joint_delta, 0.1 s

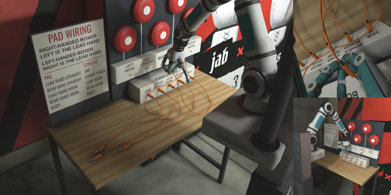R joints 16 25 114 6 26 -20, 590 -137 193, 27 -3 -96, 96 -1 27, 89, tips 0 -119 127, 12 -3 147, 14 14 147, -12 15 148, -12 -4 147. Torso joints 761. Base. Camera -245 955 942, 56 -61 -56, -73 -68 1

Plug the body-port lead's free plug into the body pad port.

R520568382462618578485t500500500i500500500m487499495r513498495l500500500 B500500500
